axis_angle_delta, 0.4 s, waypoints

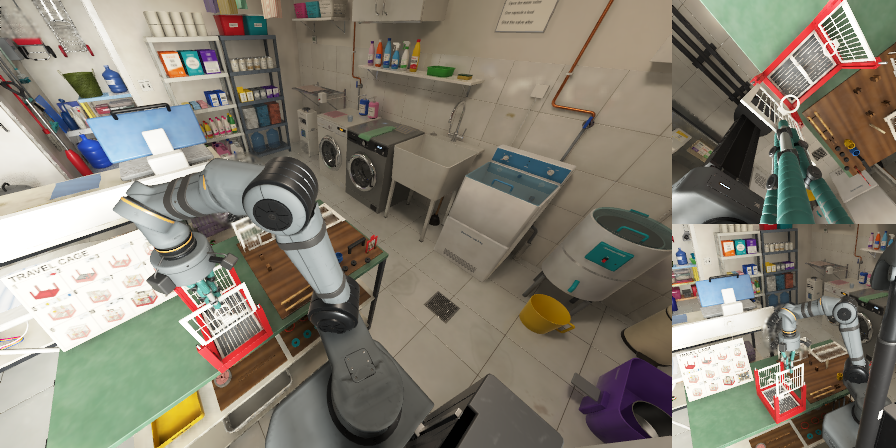R 429 173 325, 0 0 -100, 100 6 0, 9. Base. Camera 6 117 847, 59 -47 -66, -62 -78 0

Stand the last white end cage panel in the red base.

position: 0.0 0.0 -8.3; gripper: 0.0
